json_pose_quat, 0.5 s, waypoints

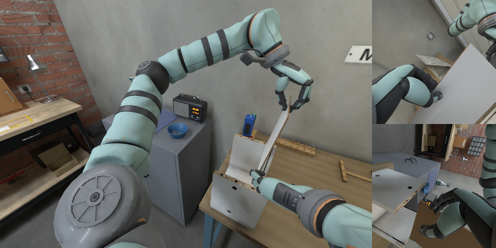R 352 126 285, 76 29 -57, -36 93 0, 36, tips 13 15 104, 18 64 105, 4 63 105. L 478 188 414, -1 -9 -100, -28 96 -8, 0, tips 13 -35 103, 18 -46 104, 4 -45 104. Base. Head 53 31. Camera 76 73 592, 49 68 -55, 80 -60 -4
{"right": {"position": [0.352, 0.126, 0.285], "rotation": [0.453, -0.161, 0.873, 0.085], "gripper": 0.036, "thumb": [0.013, 0.015, 0.104], "index": [0.018, 0.064, 0.105], "middle": [0.004, 0.063, 0.105]}, "left": {"position": [0.478, 0.188, 0.414], "rotation": [0.013, 0.139, -0.989, 0.041], "gripper": 0.000, "thumb": [0.013, -0.035, 0.103], "index": [0.018, -0.046, 0.104], "middle": [0.004, -0.045, 0.104]}, "base": [0.000, 0.000, 0.000], "head": [0.925, 0.543]}

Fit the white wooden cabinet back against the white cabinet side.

{"right": {"position": [0.352, 0.127, 0.285], "index": [0.018, 0.063, 0.105], "middle": [0.004, 0.063, 0.106]}, "left": {"position": [0.478, 0.189, 0.408], "rotation": [-0.020, 0.149, -0.987, 0.058], "thumb": [0.015, -0.048, 0.097], "index": [0.017, -0.039, 0.102], "middle": [0.004, -0.041, 0.102]}}
